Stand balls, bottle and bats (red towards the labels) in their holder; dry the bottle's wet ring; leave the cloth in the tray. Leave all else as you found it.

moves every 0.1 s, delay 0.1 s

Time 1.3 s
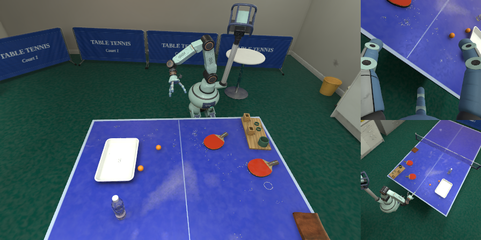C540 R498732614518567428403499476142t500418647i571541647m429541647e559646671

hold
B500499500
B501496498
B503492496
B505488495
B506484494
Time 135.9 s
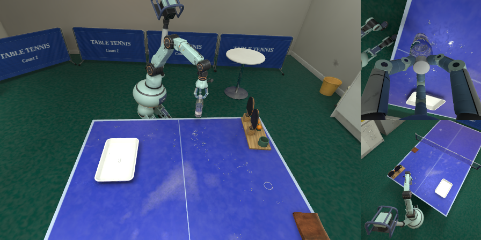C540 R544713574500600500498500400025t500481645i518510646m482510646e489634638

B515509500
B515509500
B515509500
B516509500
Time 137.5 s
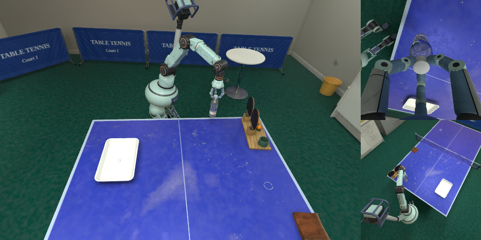C540 R574713576500600500498500400025t500481645i518510646m482510646e519634639

B513507500
B513507500
B512507500
B512507500
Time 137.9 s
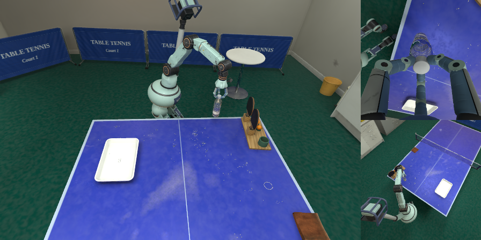C540 R581713576500600500498500400025t500481645i518510646m482510646e525634640

B511506500
B510506500
B510506500
B510506500
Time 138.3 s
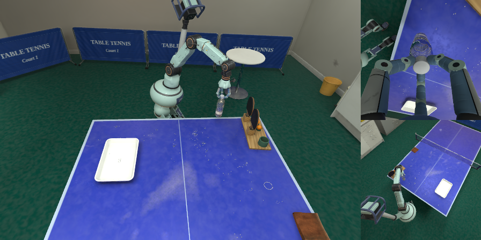C540 R587713576500600500498500400025t500481645i518510646m482510646e531634640

B510505500
B509505499
B508505499
B507505500
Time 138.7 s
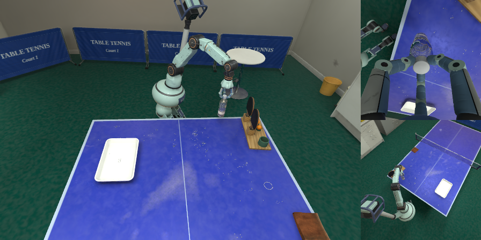C540 R591713576500600500498500400025t500481645i518510646m482510646e536634640

B507504501
B507503500
B506503500
B505503500
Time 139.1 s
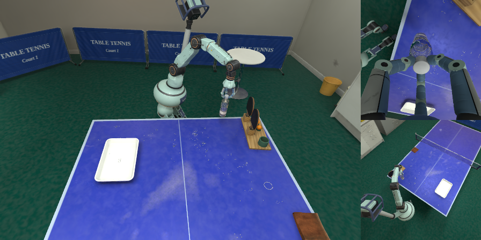C540 R595713577500600500498500400025t500481645i518510646m482510646e539634641

B505503500
B504503500
B503502500
B503502500
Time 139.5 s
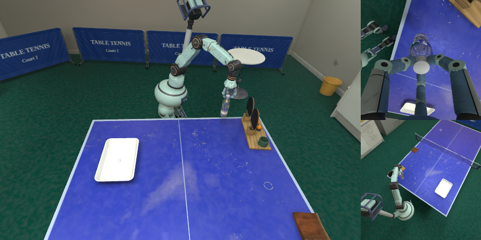C540 R597713577500600500498500400025t500481645i518510646m482510646e542634641

hold
B502501500
hold
hold
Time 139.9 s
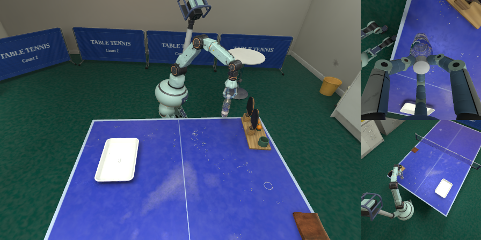C540 R599713577500600500498500400025t500481645i518510646m482510646e543634641

B501500499
B502501498
B503502497
B504503496
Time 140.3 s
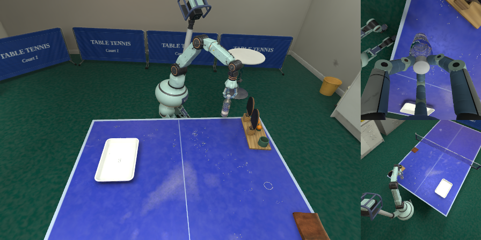C540 R599713577500600500498500400025t500481645i518510646m482510646e543634641

B506503495
B507503495
B507504494
B508505493
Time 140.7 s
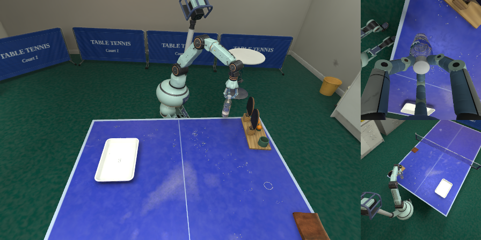C540 R600713576500600500496500400025t500481645i518510646m482510646e545634640

B508505492
B509505492
B509504492
B509504492
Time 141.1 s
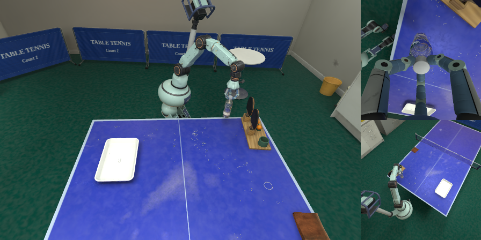C540 R602713574500600500494500400025t500481645i518510646m482510646e549634640

B509505492
B509505492
B508504493
B507504494
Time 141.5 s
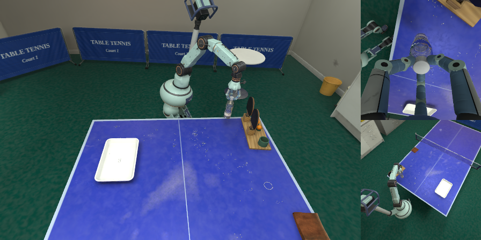C540 R604713572500600500492500400025t500481645i518510646m482510646e552634639

B506503495
B504503495
B503502496
B502501498
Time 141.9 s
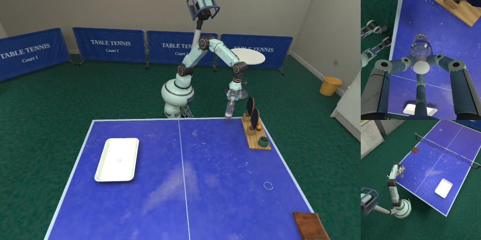C540 R605713570500600500490500401025t500481645i518510646m482510646e555634638

B502500499
hold
B501501499
B502502498
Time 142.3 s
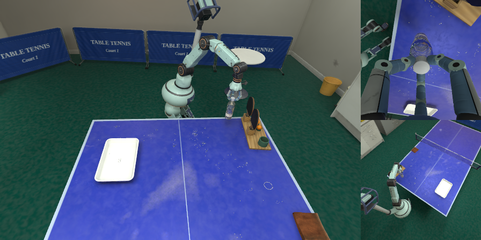C540 R605713569500600500489500401025t500481645i518510646m482510646e555634638

B504503496
B506503495
Rt501517491m520489489 B507503495
B507504494
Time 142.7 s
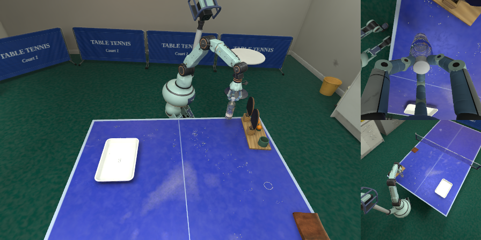C540 R606713569500600500488500401025t500481645i518510646m482510646e557634638

B508504493
B508505492
B509505492
B509505492
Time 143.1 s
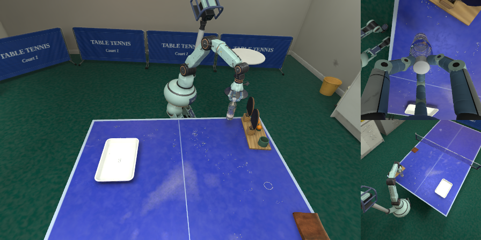C540 R608713567500600500486500401025t500481645i518510646m482510646e560634637

B509505492
B509505492
B509504492
B508504493
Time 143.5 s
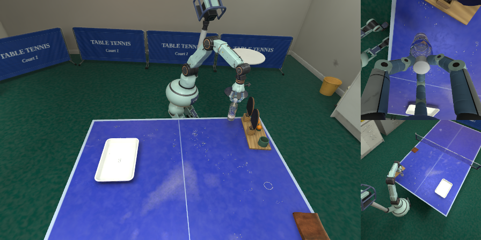C540 R610713565500600500484500401025t500481645i518510646m482510646e563634636

B507504494
B506503495
B505503495
Rt501517492i476486485 B504502496
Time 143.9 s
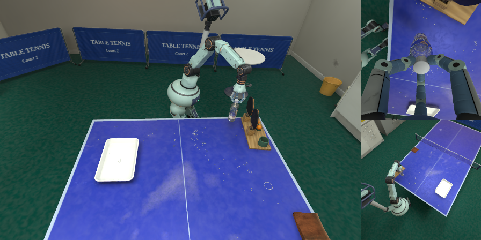C540 R611713563500600500482500402025t500481645i518510646m482510646e566634634

B502502497
hold
B501500500
B502500499
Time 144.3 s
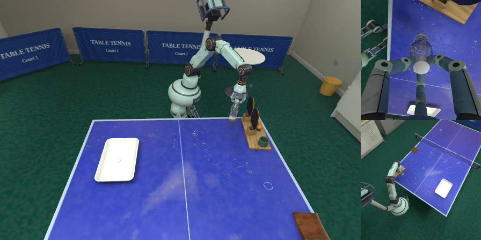C540 R611713562500600500481500402025t500481646i518510646m482510646e567634634

B503501498
B504502497
B505503496
B506504494
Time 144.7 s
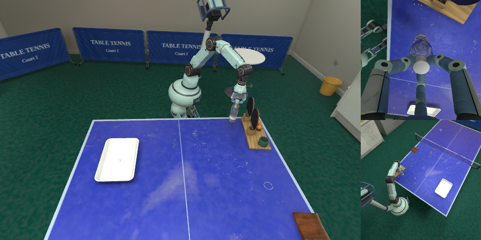C540 R612713561500600500481500402025t500480646i518510646m482510646e568634634

B507504493
B507504493
B508504493
B509505493
